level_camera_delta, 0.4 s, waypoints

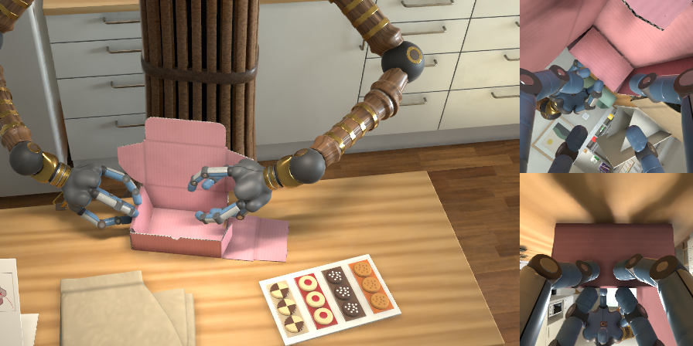R -259 1434 1266, 84 53 -7, 43 -60 68, 31, tips 0 -25 179, 25 0 179, 3 26 179, -25 -3 179. L -68 1363 1244, -84 54 9, 53 84 -5, 77, tips 0 49 179, 49 0 179, 0 -48 179, -49 0 179. Base. Camera 2365, 3 71 70, 100 -5 0

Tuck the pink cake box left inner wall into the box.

R502512501501499503502t500500499i500500500m516501500r499487500 L506504505528486510501t500500500i500500500m500500500r500500500 B500500500
